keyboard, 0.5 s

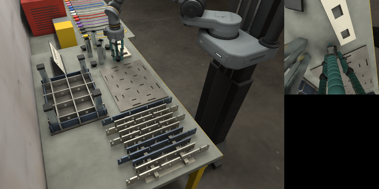R -154 750 1119, 0 100 0, 76 0 65, 40. Base. Camera 783, 0 70 72, 100 0 0

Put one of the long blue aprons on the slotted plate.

> z17
